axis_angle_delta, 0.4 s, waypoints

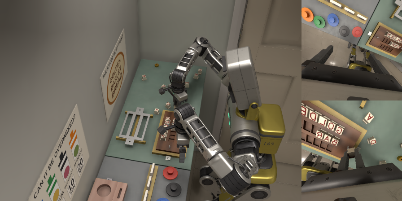R 356 -158 80, 0 -1 -100, 57 -82 1, 19. L 325 229 242, 0 0 -100, 7 -100 0, 110. Base. Camera 345 1084 1382, 8 -70 -71, -99 -10 -2

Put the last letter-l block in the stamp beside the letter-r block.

right position: 0.9 10.0 -0.1; rotation: 0.02 0.01 1.00 36.5; gripper: 0.0
left position: 0.0 0.0 0.0; rotation: -0.89 0.45 -0.04 0.1
base: 0.0 0.0 0.0
